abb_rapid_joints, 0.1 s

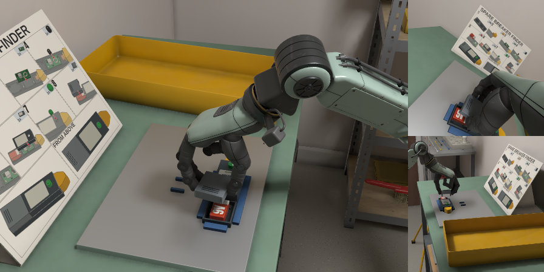R joints -6 7 112 -22 -89 32, 594 -9 76, 0 -1 -100, 85 -53 0, 43, tips 19 24 148, 31 86 150, 8 87 150, -14 52 67. Torso joints 716. Camera 722 608 600, -15 -81 -56, -98 18 0
MoveAbsJ [-6.0,6.9,112.4,-22.2,-88.8,32.1], vmax, fine, tool0;
g_MoveTo 43.1;
Set_thumb [19.4,24.2,148.4];
Set_index [31.1,86.4,149.8];
Set_middle [7.9,86.5,149.5];
Set_ring [-13.6,52.1,67.5];
Set_torso [716.1];

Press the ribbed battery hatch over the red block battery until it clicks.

MoveAbsJ [-5.8,4.9,113.3,-17.8,-85.6,26.6], vmax, fine, tool0;
g_MoveTo 28.5;
Set_thumb [24.4,70.5,131.2];
Set_index [28.0,62.4,142.7];
Set_middle [7.0,63.5,140.6];
Set_ring [-13.5,52.1,67.5];
